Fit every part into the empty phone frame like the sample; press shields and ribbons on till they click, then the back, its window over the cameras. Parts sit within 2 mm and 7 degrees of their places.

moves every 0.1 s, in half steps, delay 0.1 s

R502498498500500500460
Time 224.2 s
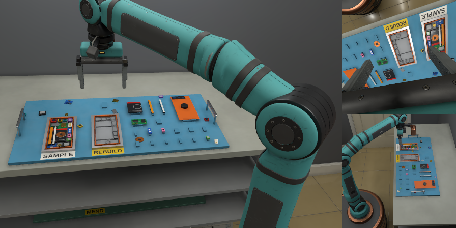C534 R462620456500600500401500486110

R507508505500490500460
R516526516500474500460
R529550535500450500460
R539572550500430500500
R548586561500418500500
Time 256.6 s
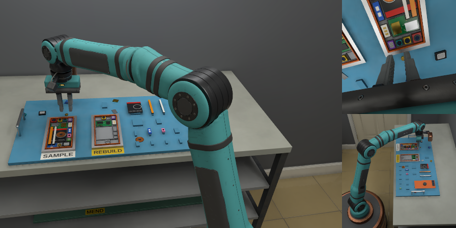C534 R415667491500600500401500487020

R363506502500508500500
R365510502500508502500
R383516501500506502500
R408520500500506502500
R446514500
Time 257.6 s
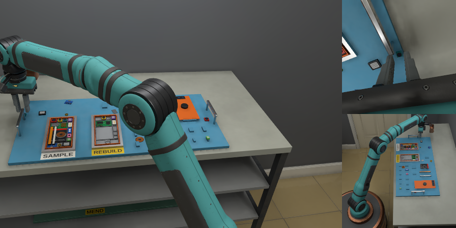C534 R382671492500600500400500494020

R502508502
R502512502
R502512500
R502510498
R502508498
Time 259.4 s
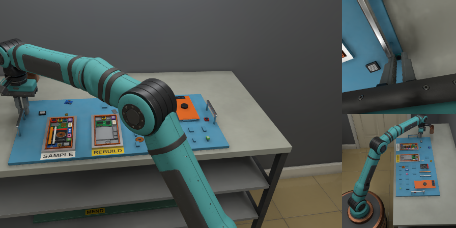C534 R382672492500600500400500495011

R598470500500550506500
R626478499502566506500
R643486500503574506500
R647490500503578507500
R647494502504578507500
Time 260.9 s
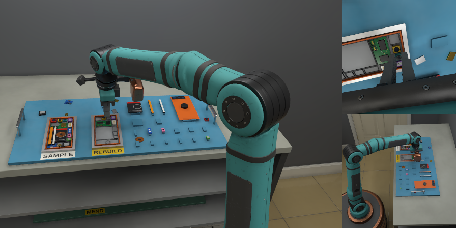C534 R458671494496599513479486597011

hold
hold
hold
R502502498
R503508496
R503510496
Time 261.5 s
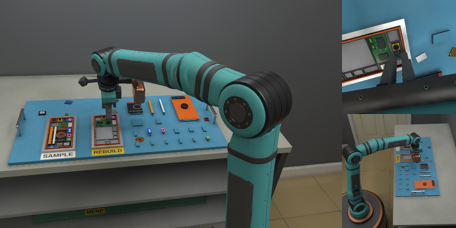C534 R458672494497599514480486597011

R502508498
hold
hold
R502498498
hold
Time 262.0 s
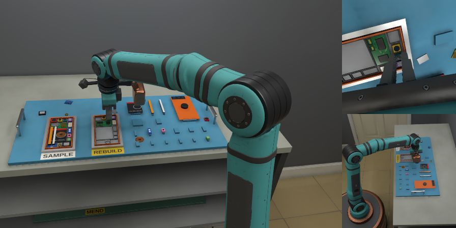C534 R458673494497599514480486597011

hold
R502498498500500500503
hold
hold
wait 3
R502484498
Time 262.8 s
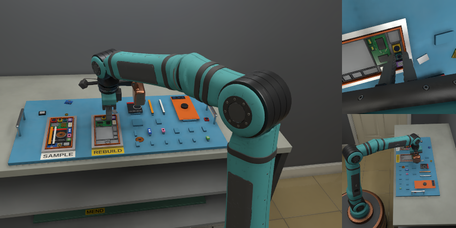C534 R458674494497599514480486597014

R506472499
R529462500498500500500
R560464504498502500511
R602466509496502499500
R631468511494504499500
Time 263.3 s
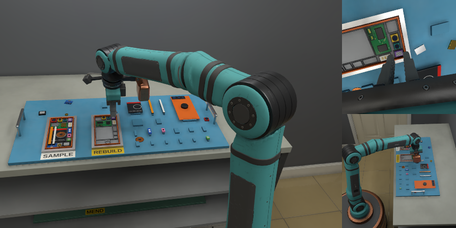C534 R466668494497599513480487597025

R651472512494504499500
R655476512494504499500
R656480514494504499500
R656482513492504499500
R656484514492504497500
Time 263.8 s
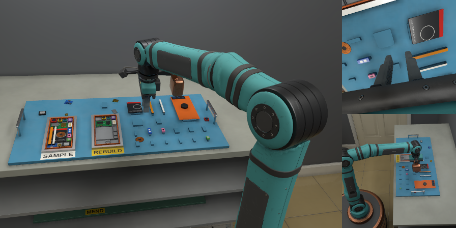C534 R498663498498600508483492598025

R656486513494504497500
R656488512494504497500
R656490513494504497500
R656492514492504497500
R649498515494504497500
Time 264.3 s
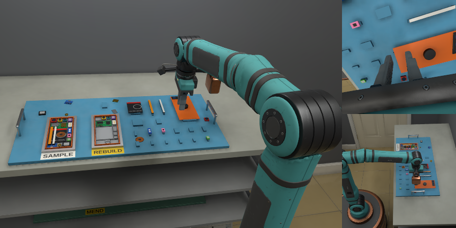C534 R531661501499600503486497599025

R632504511494504497500
R606510507
R564508505
R530504502
R508500499
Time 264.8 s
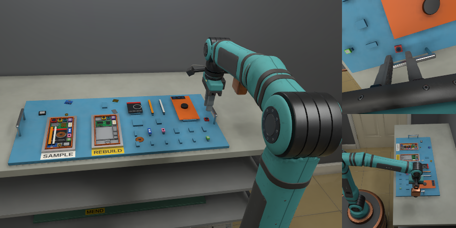C534 R551662503499600500487500599025

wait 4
R498498500
hold
hold
hold
R499498496
R499500494
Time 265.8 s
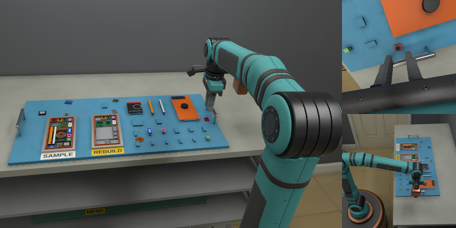C534 R551663503500600500487500599025

R499520494
R501540496
R500558498
R500562498
R500546498
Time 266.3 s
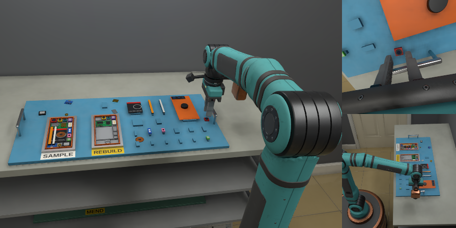C534 R551671502500600500487500599025

R500528498
R500510498
hold
hold
R500498498500500500490
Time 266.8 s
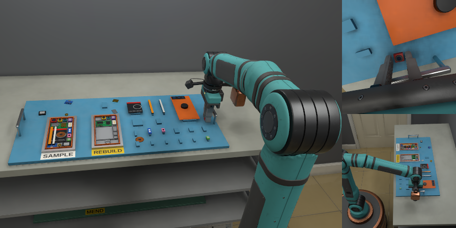C534 R551675502500600500487500599025

hold
hold
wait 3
R500480498
R494462499
R472456496
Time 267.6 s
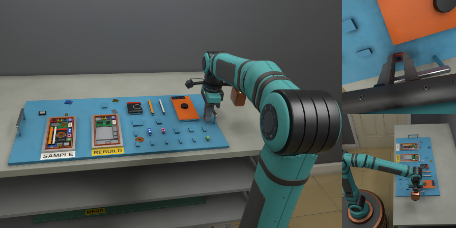C534 R551673502500600500487500599017

R442462493502498500500
R405476488
R377480486504498501500
R357486483506498501500
R351490482506496503500
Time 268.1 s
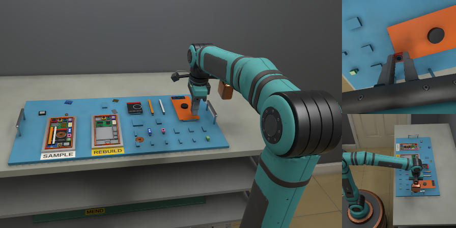C534 R532667500500600502486498599017

R351494481506496503500
R351496482506496503500
R351496483506496503500
R351496483506496503500
R351498482506496503500
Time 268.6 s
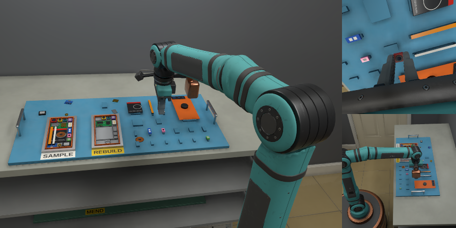C534 R500666497500600507483493598017

R351502483506496503500
R351504482506496503500
R353506484506496503500
R352506485506498503500
R356510485506498503500
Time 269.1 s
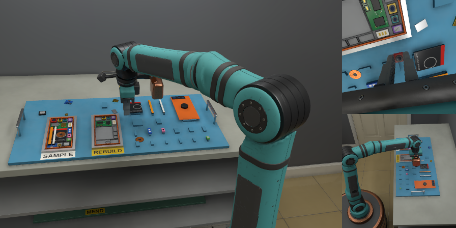C534 R468667494499599511481489598017

R372514485506498503500
R401518487
R440516492504498503500
R474510497
hold
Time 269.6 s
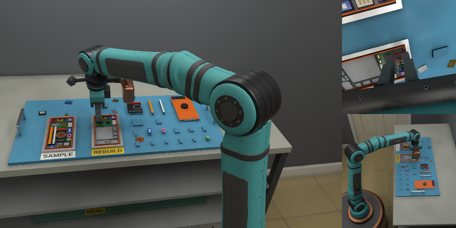C534 R448671491498599514480486597017

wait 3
R502498498
hold
R505498497
hold
hold
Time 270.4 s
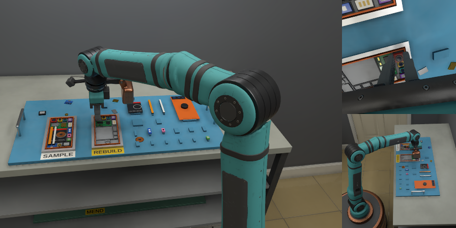C534 R449671491497599514480486597017

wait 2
R502504500
R502508500
R502512500
R502508498
R502504498
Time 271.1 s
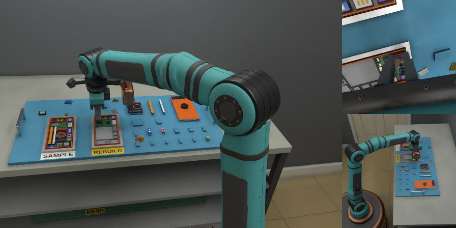C534 R449673492497599514480486597017

hold
hold
R502496498500500500503
hold
hold
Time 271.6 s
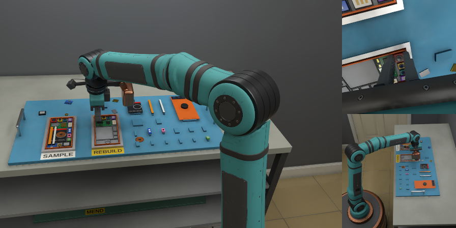C534 R449674492497599514480486597020

hold
R500484498
R505472497
R526464493498500500500
R556466487496500499506
